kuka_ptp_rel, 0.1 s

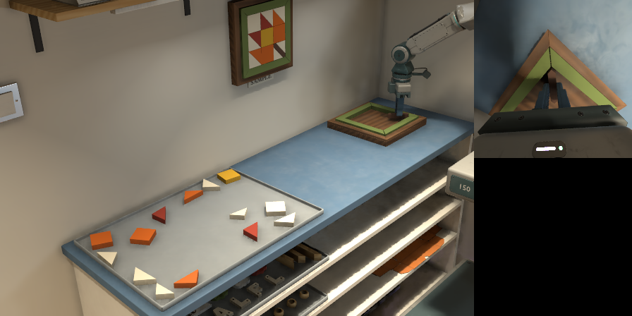R joints -37 -48 -135 97 -41 53 -37, -148 -499 57, 1 -1 -100, 71 71 0, 15. Torso joints 442. Base. Camera 1689 618 918, -60 -66 -44, -72 69 -5

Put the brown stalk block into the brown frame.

PTP_REL {A1 0.05, A2 -0.46, A3 -0.31, A4 0.09, A5 -0.41, A6 -0.48, A7 0.05}
GRIP(10.6)
